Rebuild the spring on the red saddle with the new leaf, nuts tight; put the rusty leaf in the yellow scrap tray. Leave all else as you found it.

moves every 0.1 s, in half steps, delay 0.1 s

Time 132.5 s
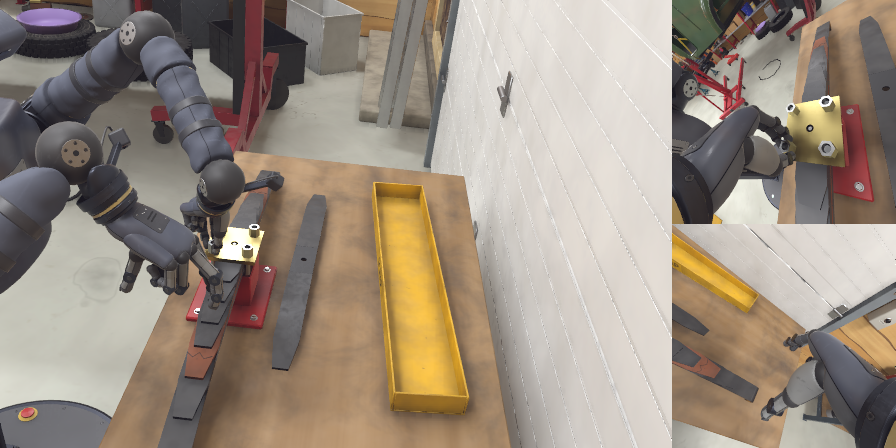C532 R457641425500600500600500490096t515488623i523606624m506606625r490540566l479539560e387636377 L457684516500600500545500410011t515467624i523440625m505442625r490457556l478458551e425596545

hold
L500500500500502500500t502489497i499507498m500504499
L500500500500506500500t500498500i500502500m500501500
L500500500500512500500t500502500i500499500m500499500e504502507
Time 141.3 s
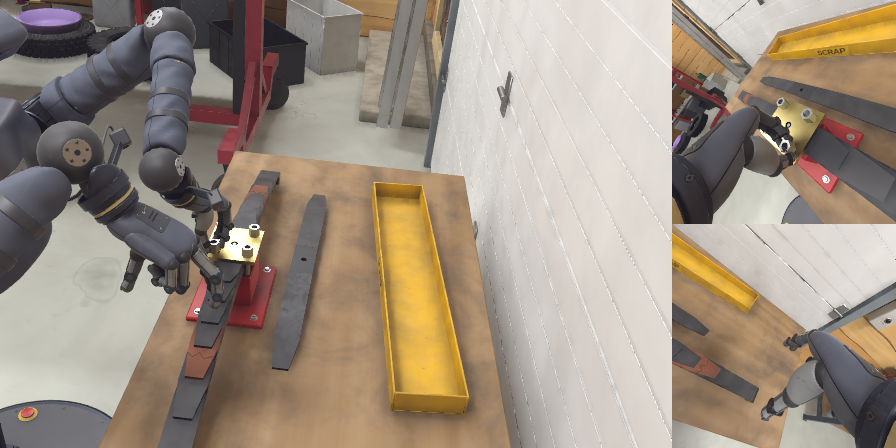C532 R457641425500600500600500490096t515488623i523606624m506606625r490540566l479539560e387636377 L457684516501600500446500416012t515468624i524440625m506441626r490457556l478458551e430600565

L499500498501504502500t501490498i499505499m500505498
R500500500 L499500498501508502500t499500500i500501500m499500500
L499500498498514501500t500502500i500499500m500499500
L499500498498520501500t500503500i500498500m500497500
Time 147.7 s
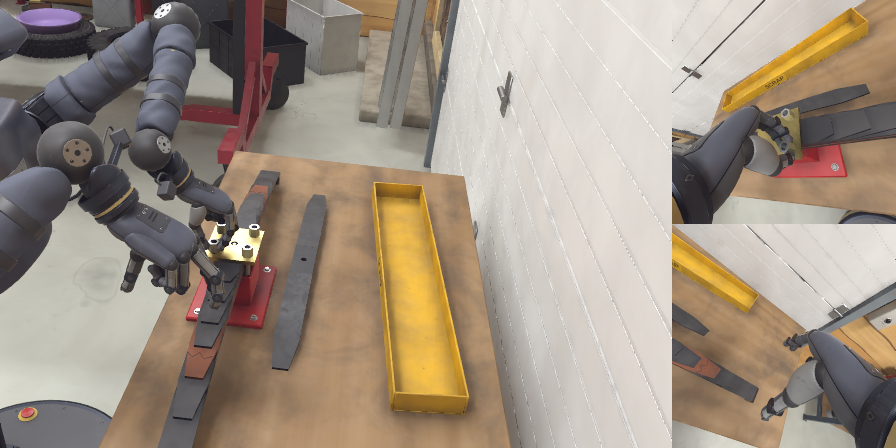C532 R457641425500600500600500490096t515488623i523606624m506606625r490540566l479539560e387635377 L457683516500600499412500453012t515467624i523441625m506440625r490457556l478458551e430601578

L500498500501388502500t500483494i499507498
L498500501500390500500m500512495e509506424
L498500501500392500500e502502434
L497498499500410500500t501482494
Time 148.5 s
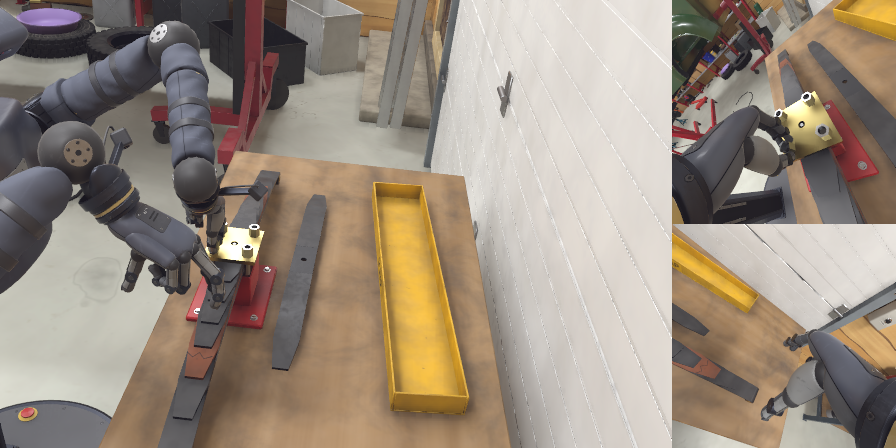C532 R458641425500600500600500490096t515488623i523606624m506606625r490540566l479539560e387635377 L457683516500600500505500400012t515467624i524441625m507440626r490457556l478458550e433604558

Lt500486495i499505498m499510495
Lt500488496i499504498m500509496
L497500499498506501500t500495499i500502500m500503499
L497500499498510501500t500501500i500499500m500499500
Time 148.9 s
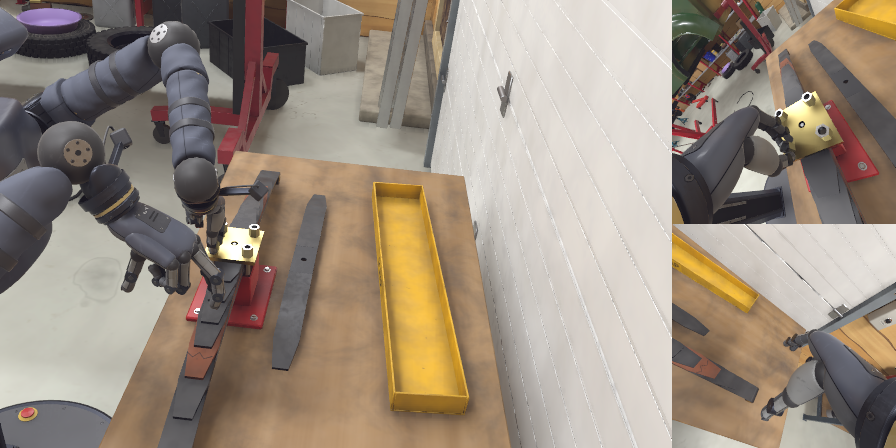C532 R458641425500600500600500490096t515488623i523606624m506606625r490540566l479539560e387635377 L457683516500600500504500400013t515468624i524440625m507440626r490457556l478458550e433604558

L497500499500518500500t500502500i500498500m500498500
L497500499500526500500t499503500i500497500m500497500
L500500500500544500500t499504500i500496500m500496500
L501500502500562500500t500504500i500495500m500494500r500501502l500501501e488484524
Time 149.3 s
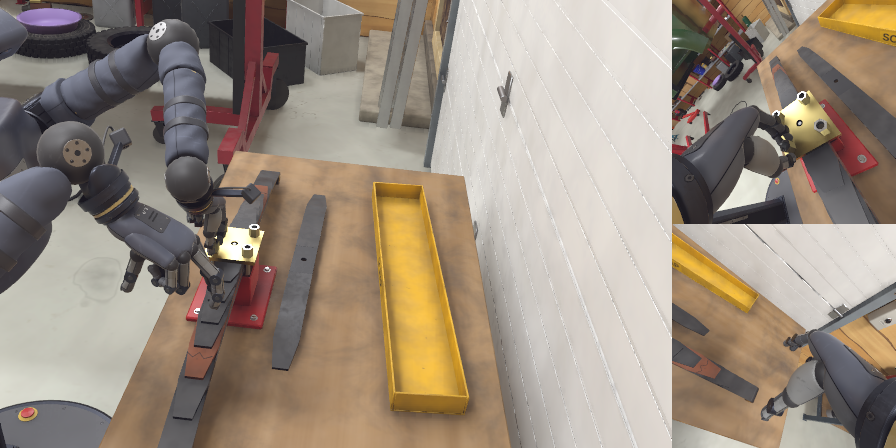C532 R457641425500600500600500490096t515488623i523606624m506606625r490540566l479539560e387635377 L457683516500600500484500401020t515471624i524437625m506436626r490457556l478458550e433603560

L499500503500584500500i499496500m500496500r500502506l501502505
L498498501498606501500r500501505l500502504
L498498501498616501500r500501503l501501506e486488583
L499498503499618498500r500502504
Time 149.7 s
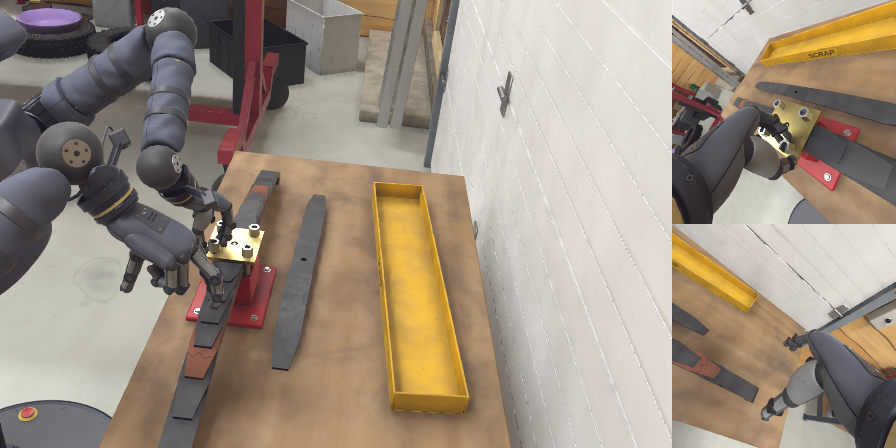C532 R457641425500600500600500490096t515488623i523606624m506606625r490540566l479539560e387636377 L457683516499600500423499437026t515474624i523433625m506432626r490459561l478461555e430600572

L499500503499618498500l501500504e483512612
L498500501500618500500r500501503l500500502
L501500502500616500500r500500502e478542621
L501500502500610500500l500500501e474542607
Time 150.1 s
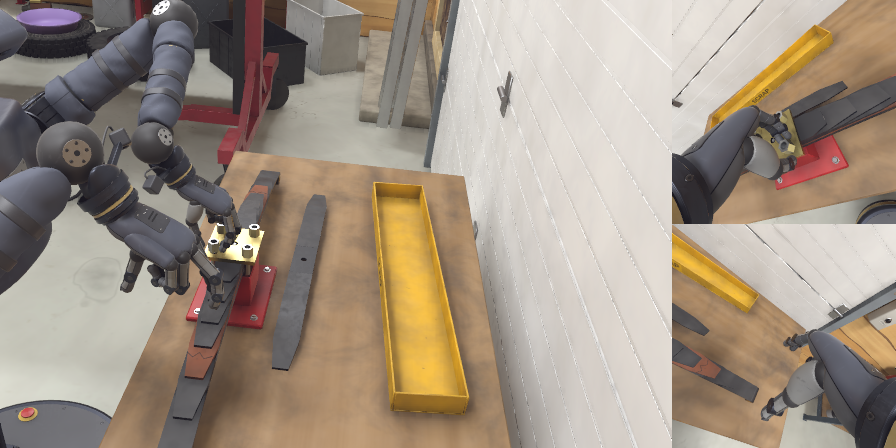C532 R457641425500600500600500490096t515488623i523606624m506606625r490540566l479539560e387636377 L457683516500600500402500518026t515474624i523433625m506432626r490461565l479461559e426605596

L501500502500598500500r500499501e473534583
L501500502498584501500
L503500501498574501500
L503500501498570501500
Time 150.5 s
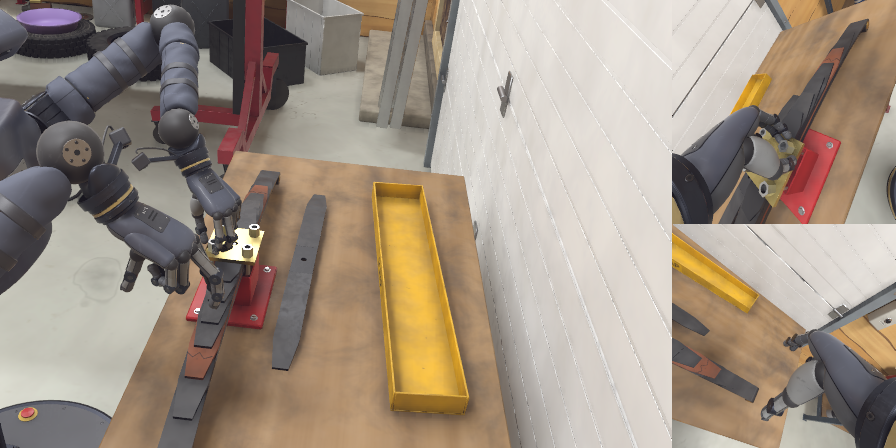C532 R457641425500600500600500490096t515488623i523606624m506606625r490540566l479539560e387636377 L456683516500600500432500574026t515474624i523433625m506432626r490460566l479461560e422613610

L503500501500572500500e516574532
L503500501500572500500e527598527
L504502503500574500500e529590512
L503500501500582500500
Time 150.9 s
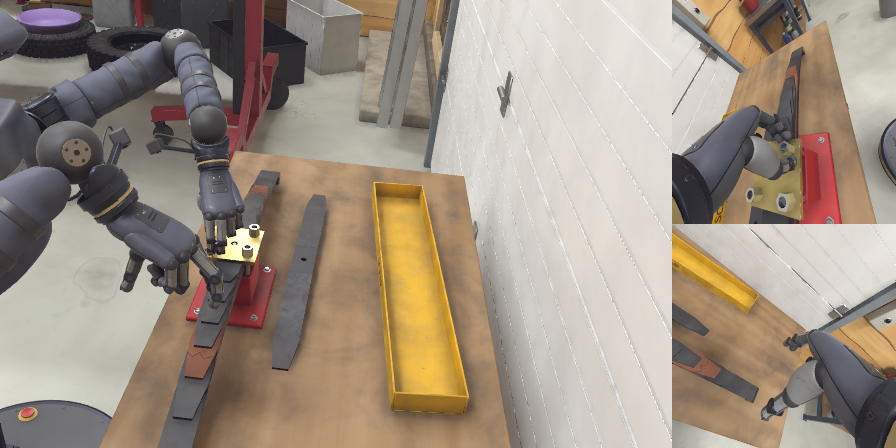C532 R457641425500600500600500490096t515488623i523606624m506606625r490540566l479539560e387636377 L457683517500600500478499598026t515474624i523433625m506432626r490460566l479461560e426629615

L500500500500590500500
L499500498500598500500
L502500499500610500500e551532432
L502502499500618500500
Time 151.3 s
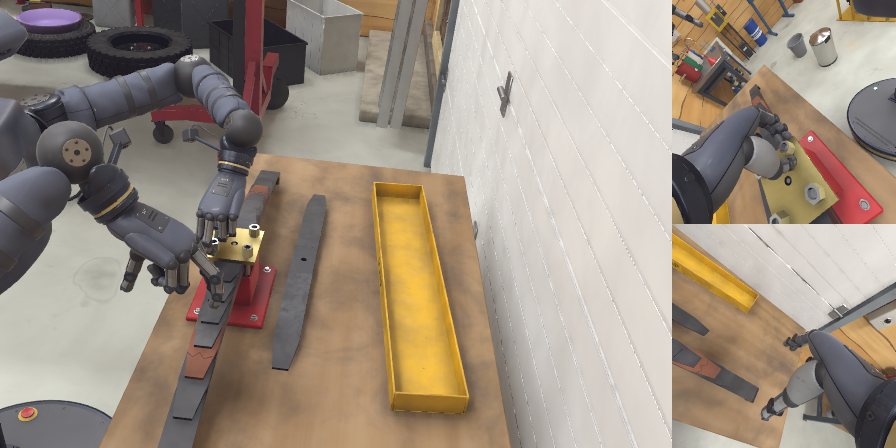C532 R457641425500600500600500490096t515488623i523606624m506606625r490540566l479539560e387636377 L457683517500600501557500582027t515474624i523433625m506432626r490460566l479461560e435639606

L501500497500620500500e550512400
L499500498500606500500
L499500498500580500500
L500502500502550499500e513496455
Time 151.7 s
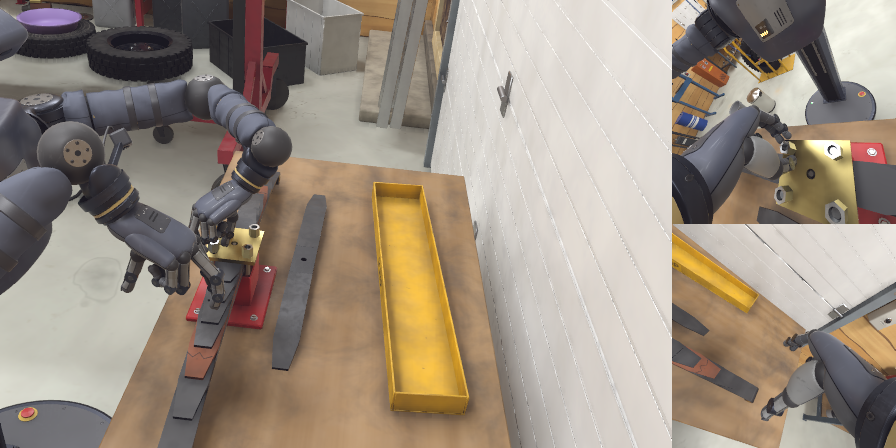C532 R457641425500600500600500490096t515488623i523606624m506606625r490540566l479539560e387636377 L457683516499600500595501532027t515474624i523433625m506432626r490460566l479461560e444642588

L501500502501522497500
hold
L498500501500500500500
L500500500
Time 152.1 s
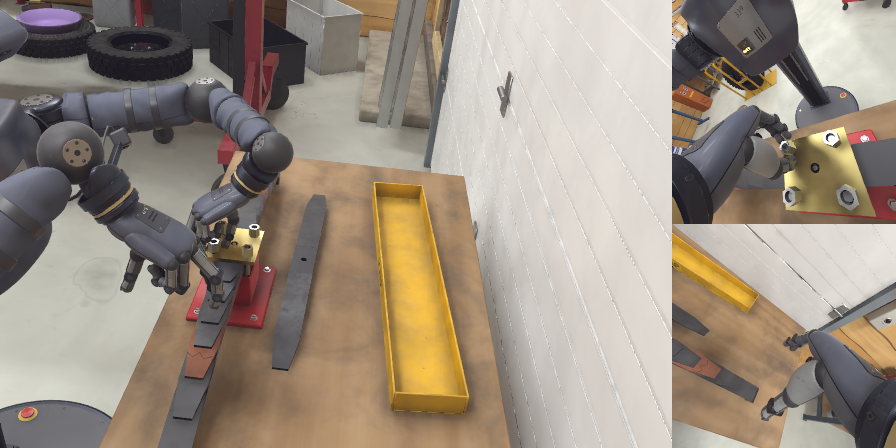C532 R457641425500600500600500490096t515488623i523606624m506606625r490540566l479539560e387636377 L457683516500600500597500523027t515474624i523433625m506432626r490460566l479461560e444641586

hold
L500500500500498500500t500495500i500504500m500506499
L500500500500492500500
L500500500500490500500i500504500m500506500
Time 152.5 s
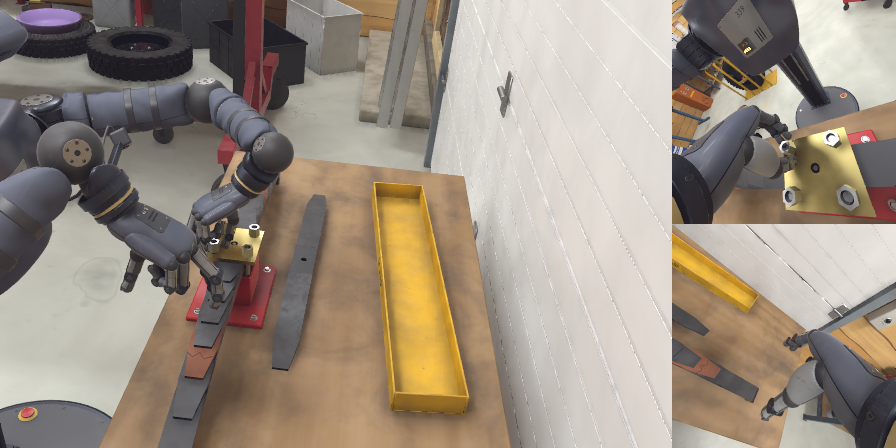C532 R457641425500600500600500490096t515488623i523606624m506606625r490540566l479539560e387636377 L457683516500600500597500525020t515471624i523435625m506437625r490460566l479461560e444641586

L498500501500488500500t500496500i500504500m500504500
L498500501500488500500t500501500i500504500m500505500
L498500501500488500500i500504500m500505500
L500500500500482500500i500505500m500500499
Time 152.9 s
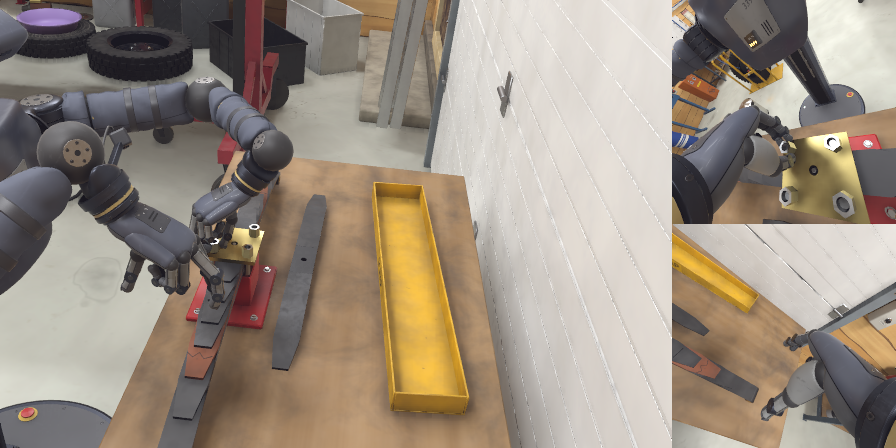C532 R457641425500600500600500490096t515488623i523606624m506606625r490540566l479539560e387636377 L457683516500600500594500533016t515471625i524440625m506441626r490460566l479461560e444641588

L501500502500472500500i500505500m500499500
L501500502500446500500t501495499i500501500m500503499e481492548
L501500502500414500500t501489497i499503498m499507498r500500498l500500498
L499500503500392500500t501484496i498506497m499510497r500500497
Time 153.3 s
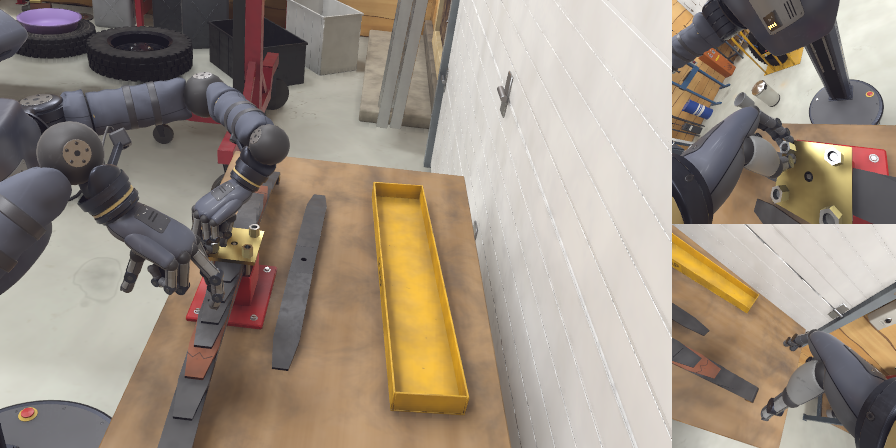C532 R457641425500600500600500490096t515488623i523606624m506606625r490540566l479539560e387636377 L457683516500600501574500567014t515470624i524441626m506440626r490460565l479461559e440640598

L499498503499384498500t502483494i498509496m499511495l501500497e448476587
L501498502499388498500t502482494m500512494r500500497
L501498502499400498500r500500497l501499497
L499498503498408501500r500500497e457444535
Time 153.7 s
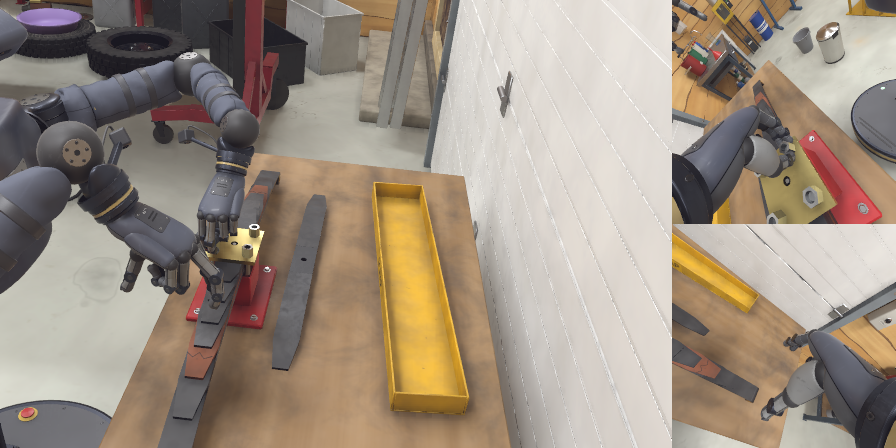C532 R457641425500600500600500490096t515488623i523606624m506606625r490540566l479539560e387636377 L457683516500600501505499600012t515468624i523442625m507441626r490460561l479460556e430635613

L499498503498414501500m499513494r500500497l500500498
L498498501500418500500t501483494r500500497l500500498
L498498501502422499500
L498498501502422499500r499499498l500499498e490436476
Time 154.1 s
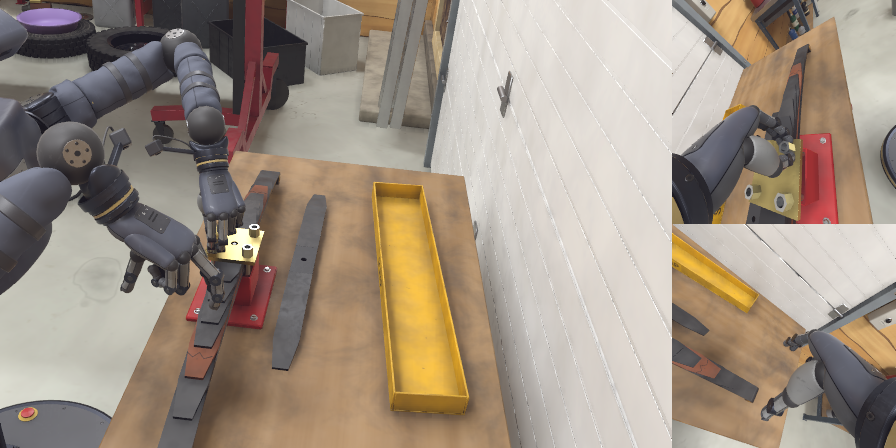C532 R458641425500600500600500490096t515488623i523606624m506606625r490540566l479539560e387636377 L457683516499600500442499581012t515468624i524442625m507440626r491460558l479460553e424622614

L496498502499420498500
L496498502502416499500e508446449
L496498502502408499500t501484495r500499499l500499499
L496498502502400499500e523446408
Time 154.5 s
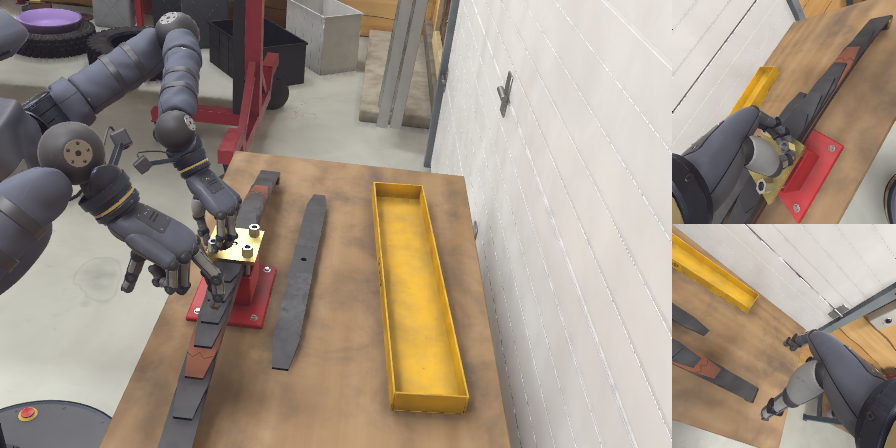C532 R458641425500600500600500490096t515488623i523606624m506606625r490540566l479539560e387636377 L457683516499600500408499539012t515467624i524442625m507440626r490459557l478459552e426611604

L497498499502392499500
L497498499502386499500m498514493r500498499l500500499e524458378
L497498499502382499500
L497498499503382501500e515482387
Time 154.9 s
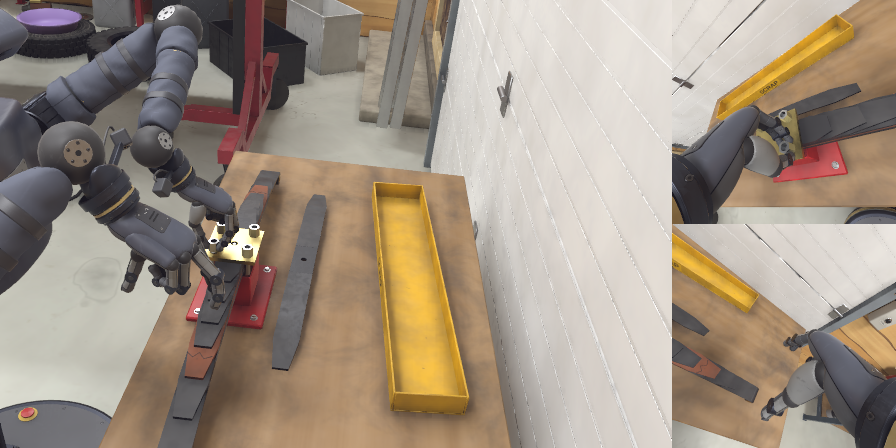C532 R458641425500600500600500490096t515488623i523606624m506606625r490540566l479539560e387636377 L457683516500600499408500460011t515468624i524442625m505441626r490457556l478458551e431603581

L496498500503382501500
L496498500503384501500
L496498500503384501500e515516432
L496498500500384500500
